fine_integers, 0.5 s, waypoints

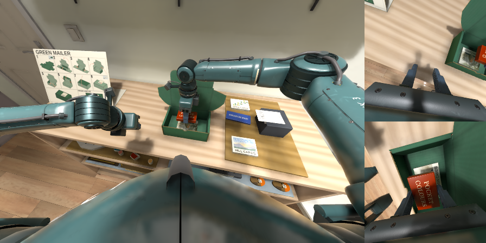R 491 -26 106, -1 -2 -100, 98 -20 -1, 57. L 404 193 139, 50 -1 -87, -2 -100 0, 40. Base. Head -1 50. Camera 107 0 513, 65 -1 -76, -1 -100 0
49110,-2636,10576,24333,19810,-307,5744,40437,19305,13922,30285,-355,8094,3957,0,0,0,-94,8640

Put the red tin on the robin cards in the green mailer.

49732,-2910,6397,24290,19871,-218,5547,40401,19253,13918,30285,-356,8092,3957,-5,-7,-1,-92,8639
